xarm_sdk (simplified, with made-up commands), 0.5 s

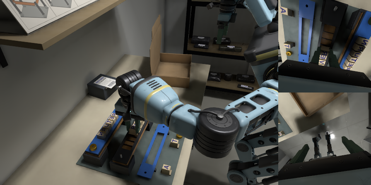R 348 -111 276, 0 0 -100, 0 -100 0, 110. L 515 473 96, 1 0 -100, 99 16 1, 26. Base. Camera 174 972 694, 43 -69 -58, -87 -49 -4
right.set_servo_cartesian([348.2, -111.1, 275.6, 180.0, 0.0, 0.0])
right.set_gripper_position(850)
left.set_servo_cartesian([515.0, 473.1, 96.0, 179.7, -0.1, 99.2])
left.set_gripper_position(199)
base.move(0.0, 0.0, 0.0)

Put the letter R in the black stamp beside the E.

left.set_servo_cartesian([515.3, 472.0, 83.4, 179.7, -0.1, 99.2])
left.set_gripper_position(168)
